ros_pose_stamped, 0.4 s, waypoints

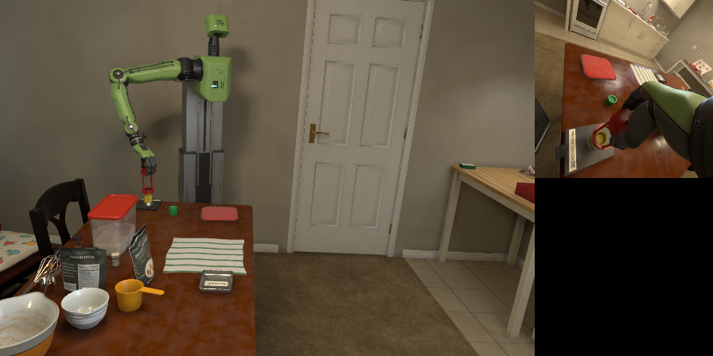R 262 -415 191, 0 1 -100, 91 42 0, 51, tips 18 12 125, 21 77 125, 4 79 125, -12 75 122. Base. Camera 2306 -873 773, -84 47 -28, 47 88 6
pose: {position: {x: 0.2618, y: -0.4152, z: 0.1911}, orientation: {x: -0.537, y: -0.844, z: -0.004, w: 0.004}}
gripper: {position: 0.0508}
thumb: {thumb_x: 0.0180, thumb_y: 0.0123, thumb_z: 0.1246}
index: {index_x: 0.0206, index_y: 0.0770, index_z: 0.1251}
middle: {middle_x: 0.0036, middle_y: 0.0791, middle_z: 0.1252}
ring: {ring_x: -0.0122, ring_y: 0.0746, ring_z: 0.1220}
base: {forward: 0.0000, left: 0.0000, turn_left: 0.000}

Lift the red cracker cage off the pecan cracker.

pose: {position: {x: 0.2615, y: -0.4151, z: 0.1937}, orientation: {x: -0.537, y: -0.843, z: -0.004, w: 0.003}}
gripper: {position: 0.0362}
thumb: {thumb_x: 0.0189, thumb_y: 0.0343, thumb_z: 0.1215}
index: {index_x: 0.0207, index_y: 0.0653, index_z: 0.1232}
middle: {middle_x: 0.0040, middle_y: 0.0714, middle_z: 0.1233}
ring: {ring_x: -0.0121, ring_y: 0.0744, ring_z: 0.1220}
base: {forward: -0.0001, left: 0.0000, turn_left: -0.001}
